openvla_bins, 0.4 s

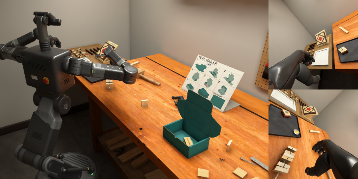R -149 -163 1975, 17 83 53, 11 -55 83, 65, tips 15 7 125, 21 86 125, 4 87 125, -12 87 122, -28 88 110. L -656 -348 2116, 12 75 65, -44 63 -64, 49, tips 15 -15 125, 21 -78 126, 4 -78 126, -13 -80 122, -27 -82 110. Base. Camera 934, 0 -89 -46

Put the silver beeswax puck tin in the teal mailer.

97 115 195 116 126 105 166 128 126 127 128 130 128 128 127 129 128 128 128 128 128 128 128 128 129 128 128 128 130 128 128 128 128 128 128 128 128 128 128 128 128 128 128 128 128 128 128
